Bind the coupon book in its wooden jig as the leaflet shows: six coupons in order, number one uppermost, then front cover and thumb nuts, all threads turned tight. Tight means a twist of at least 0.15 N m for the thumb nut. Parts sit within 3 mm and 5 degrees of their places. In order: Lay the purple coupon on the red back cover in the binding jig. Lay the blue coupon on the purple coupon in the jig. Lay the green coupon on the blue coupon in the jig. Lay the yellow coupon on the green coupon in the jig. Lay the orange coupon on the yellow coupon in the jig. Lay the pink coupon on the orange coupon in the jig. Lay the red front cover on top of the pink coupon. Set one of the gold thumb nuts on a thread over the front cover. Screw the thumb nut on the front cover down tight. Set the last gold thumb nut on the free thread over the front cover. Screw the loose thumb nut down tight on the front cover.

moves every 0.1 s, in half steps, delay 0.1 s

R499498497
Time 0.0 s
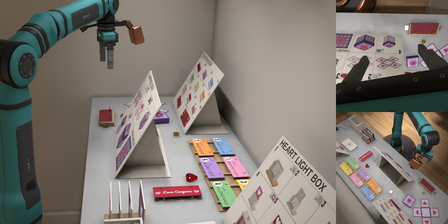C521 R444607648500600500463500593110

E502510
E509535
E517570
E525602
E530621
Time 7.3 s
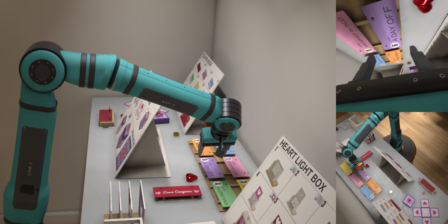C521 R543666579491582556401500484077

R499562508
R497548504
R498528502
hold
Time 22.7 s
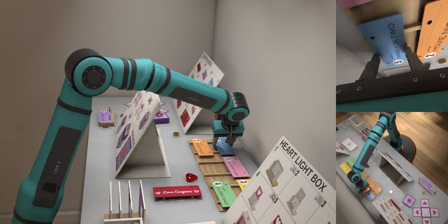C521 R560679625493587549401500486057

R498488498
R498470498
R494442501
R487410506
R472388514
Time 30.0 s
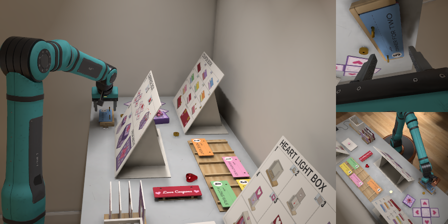C521 R435670694493587549401500487072

R522360469
R533362454
R542368441498500500500
R550380428
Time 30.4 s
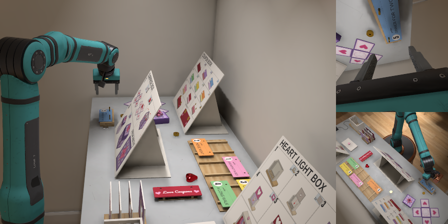C521 R438648690493587549401500487072

R558392415496500499500
R565408406494500499500
R573418397
R578430392494498499500
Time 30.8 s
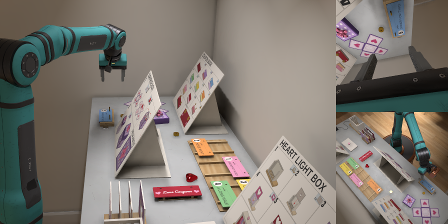C521 R447630678493588547401500487072

R580436388494498499500
R580440388
R581442386494500497500
R579444386494500497500
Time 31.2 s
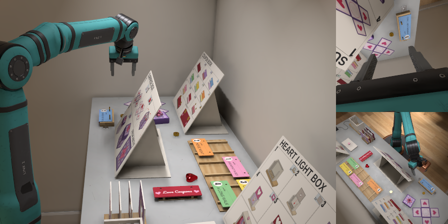C521 R460620660493589545401499486072

R582446385492500497500
R582448385
R584450383492500499503
R584458383
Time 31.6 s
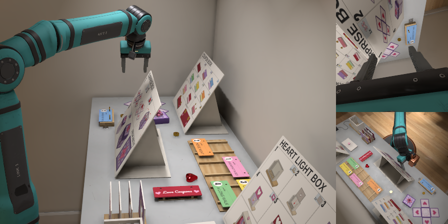C521 R473611642494590543401500485072

R584464381492500499500
R587474379
R587484377492500497500
R587494378492500499500
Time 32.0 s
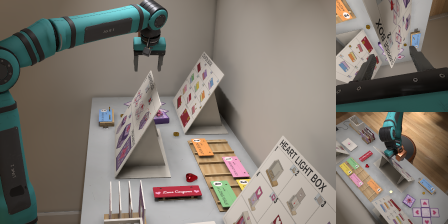C521 R486605624494592540401500485075

R587504378492500499500
R589514380492500499500
R587524380
R587534382492500497500
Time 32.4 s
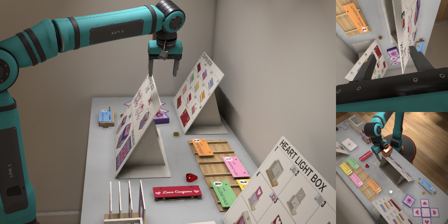C521 R500605605494593537401499485075

R585544381492500497500
R584548383492500497500
R584552385492500499500
R582552385
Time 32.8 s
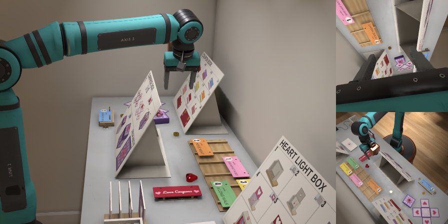C521 R514611586495594534401500485075

R584554385492500499500
R582554385
R582556385492500499500
R580562387492498499500
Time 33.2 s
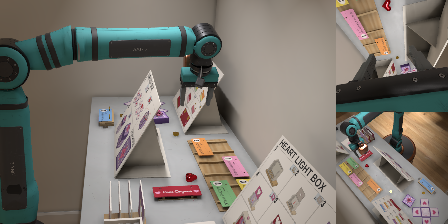C521 R527619568495595531401500485075

R578570391
R573582398494500497500
R568594408494500497500
R560610419
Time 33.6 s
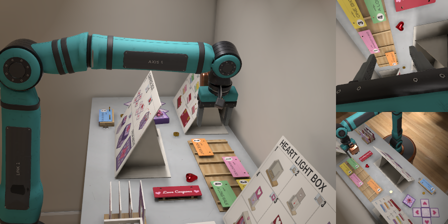C521 R540629550495596529401500484075

R550620431494500499500
R537628449
R524626463
R513608480
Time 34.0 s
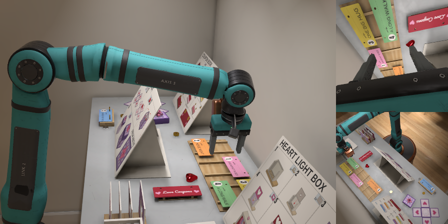C521 R549647538495596527401500484075

R506582489
R501548496
hold
hold
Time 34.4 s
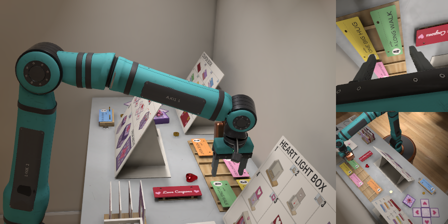C521 R551663536495596526401500484075

hold
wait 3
R498498502
R497498504
hold
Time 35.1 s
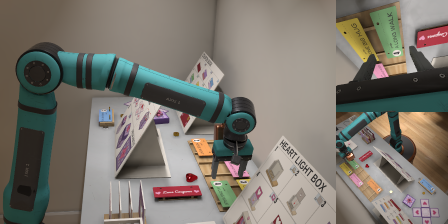C521 R551664536496597526401500484075

hold
hold
hold
R497520504
R497544506
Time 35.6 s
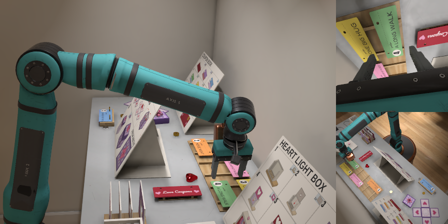C521 R551664536496597526401500484075

R497568508
R499574506
R497564504
R498548502
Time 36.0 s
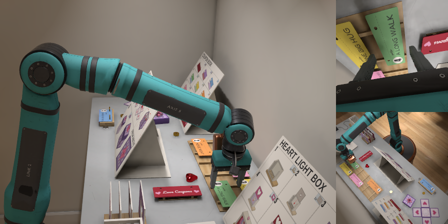C521 R551674537495597526401500484075

R498528502
hold
R498502502
hold
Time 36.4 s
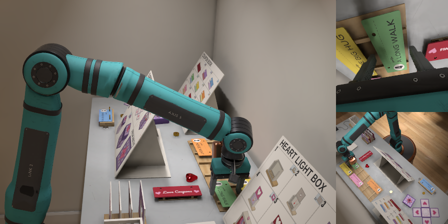C521 R551679537496597526401500484075

R498498500500500500470
hold
hold
hold
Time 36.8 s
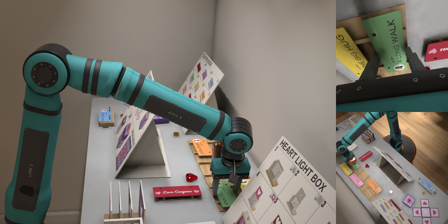C521 R551680537496597526401500484057

R498488502
R498468502
R498438502
R495406503
R491380509
